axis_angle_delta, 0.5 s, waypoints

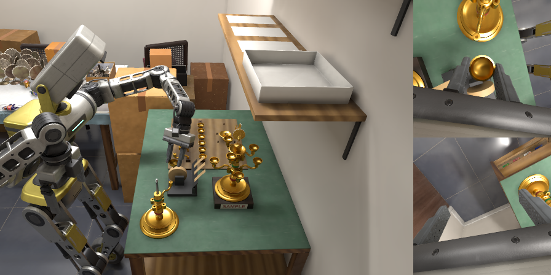R 280 -320 348, 0 0 -100, 0 100 0, 110. L 459 48 197, -10 -40 -91, -97 23 1, 37. Base. Camera 735 -818 966, -14 80 -58, 98 21 5

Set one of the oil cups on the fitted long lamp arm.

right position: 0.0 0.0 0.0
left position: 0.1 -3.1 -1.4; rotation: -0.42 -0.16 -0.89 1.1; gripper: 2.8
base: 0.0 0.0 0.0
